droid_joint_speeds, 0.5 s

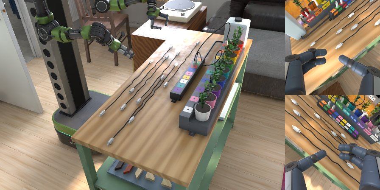R joints -1 -6 109 37 -85 27, 559 -118 919, 78 21 -59, 55 -69 48, 28, tips 0 -23 129, 12 22 131, -12 22 130. L joints 28 2 102 43 -107 9, 550 304 918, 74 -23 -63, -57 -71 -42, 27, tips 0 23 129, 12 -21 131, -12 -22 131. Torso joints 677. Base. Camera 1248 -1194 1627, -41 68 -61, 88 47 -6

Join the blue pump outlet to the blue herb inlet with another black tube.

[0.09, 0.48, -0.55, -0.77, -0.54, -0.61, 0.78, 0.000, 0.000, 0.000, 0.000, 0.000, 0.000, 0.000, 0.000, 0.000, -0.50, 0.33, -0.39, -0.91, -0.11, -0.24, 0.79, 0.000, 0.000, 0.000, 0.000, 0.000, 0.000, 0.000, 0.000, 0.000, 0.000, 0.000, 0.000, 0.000]
